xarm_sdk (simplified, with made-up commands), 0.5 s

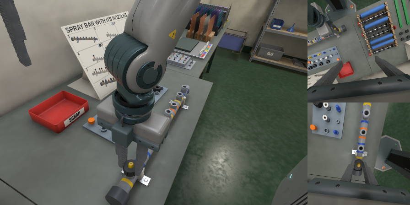R 402 72 98, 0 0 -100, -97 -23 0, 33. L 594 222 319, 0 0 -100, 0 100 0, 128. Base. Camera 243 244 470, 45 -65 -61, -77 -63 10
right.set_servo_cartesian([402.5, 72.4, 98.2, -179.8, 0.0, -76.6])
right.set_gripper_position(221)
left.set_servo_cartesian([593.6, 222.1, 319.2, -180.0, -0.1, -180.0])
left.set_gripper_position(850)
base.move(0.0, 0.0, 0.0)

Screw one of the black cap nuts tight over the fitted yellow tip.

right.set_servo_cartesian([401.8, 72.7, 97.6, -180.0, -0.1, -73.5])
right.set_gripper_position(300)
left.set_servo_cartesian([593.6, 222.1, 319.1, -180.0, -0.2, -180.0])
